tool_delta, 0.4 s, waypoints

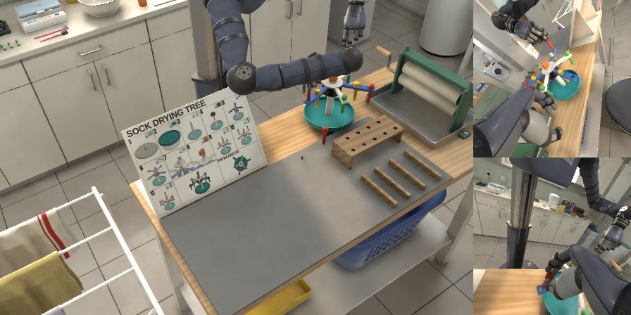R 198 885 1221, -33 94 11, -10 -15 98, 12, tips 15 33 124, 23 59 125, 6 60 125, -11 43 56, -22 41 51. L 376 923 1524, 0 100 0, 22 0 98, 35, tips 15 -22 124, 23 -72 125, 6 -72 125, -10 -40 66, -21 -39 60. Base. Camera 1984, -4 71 71, 100 5 0

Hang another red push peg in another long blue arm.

R499500503500500500488t501510496i499494498m500496498r500500500l501499501 L500500500t500500500i500500500m500500500r500500500l500500500 B500500500
